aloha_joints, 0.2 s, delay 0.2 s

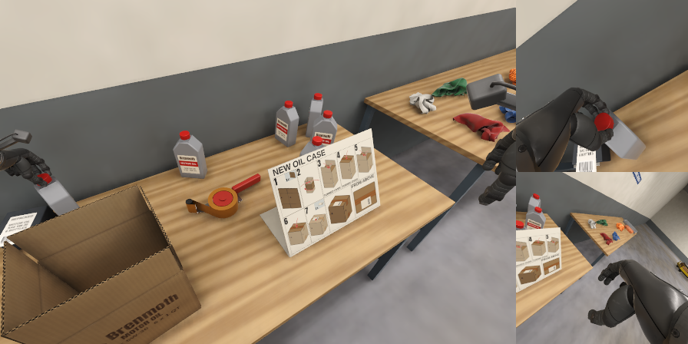R joints 120 80 -87 140 72 -111 89, 330 -359 1222, 11 -9 -99, 76 -64 14, 58, tips 15 10 125, 24 83 125, 6 83 125, -10 40 66, -22 39 60. L joints 68 62 -68 47 79 -47 16, 565 629 991, 7 -12 -99, -87 -49 0, 25, tips 17 -26 124, 26 -66 125, 3 -67 125, -10 -43 56, -22 -42 51. Torso joints 386. Base. Head 0 43. Camera 75 2 1483, 72 0 -69, 0 -100 0
[1.192, 1.088, -1.186, 0.819, 1.380, -0.825, 0.278, 0.26, 0.017, -0.026, 0.124, 0.026, -0.066, 0.125, 0.003, -0.067, 0.125, -0.010, -0.043, 0.056, -0.022, -0.042, 0.051, 2.092, 1.390, -1.519, 2.440, 1.248, -1.937, 1.547, 0.60, 0.015, 0.010, 0.125, 0.024, 0.083, 0.125, 0.006, 0.083, 0.125, -0.010, 0.040, 0.066, -0.022, 0.039, 0.060, 0.386, 0.000, 0.000, 0.000, -0.001, 0.759]

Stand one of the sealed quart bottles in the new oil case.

[1.208, 1.114, -1.184, 0.856, 1.368, -0.851, 0.299, 0.12, 0.022, -0.069, 0.102, 0.021, -0.042, 0.116, 0.005, -0.044, 0.114, -0.010, -0.043, 0.056, -0.022, -0.042, 0.051, 2.092, 1.393, -1.519, 2.442, 1.248, -1.937, 1.546, 0.61, 0.015, 0.010, 0.125, 0.024, 0.084, 0.125, 0.007, 0.084, 0.125, -0.010, 0.040, 0.066, -0.021, 0.039, 0.060, 0.387, 0.000, 0.000, -0.001, -0.004, 0.759]
